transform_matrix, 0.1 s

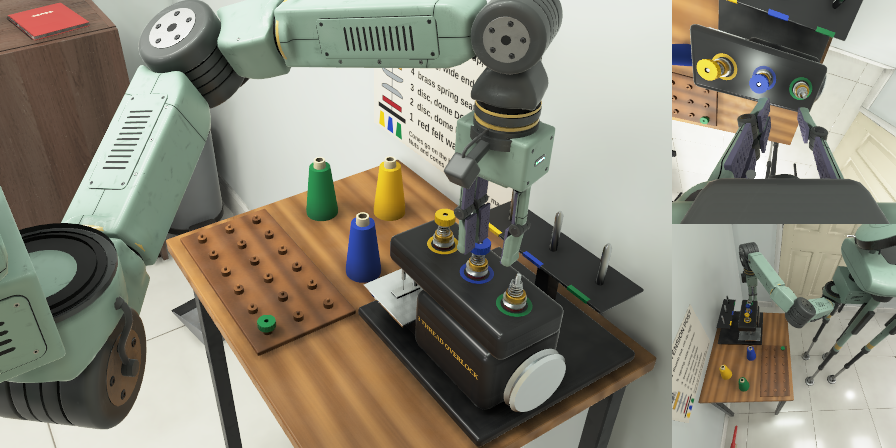R 676 -60 231, 1 0 -100, 25 -97 0, 36. Base. Camera 220 -506 715, 40 70 -59, 85 -52 -3
matrix: 0.968 0.250 0.006 0.676 0.250 -0.968 -0.001 -0.060 0.006 0.002 -1.000 0.231; gripper: 0.036
base: 0.000 0.000 0.000

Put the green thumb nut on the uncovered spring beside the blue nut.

matrix: 0.930 0.367 0.002 0.644 0.367 -0.930 0.000 -0.022 0.002 0.000 -1.000 0.226
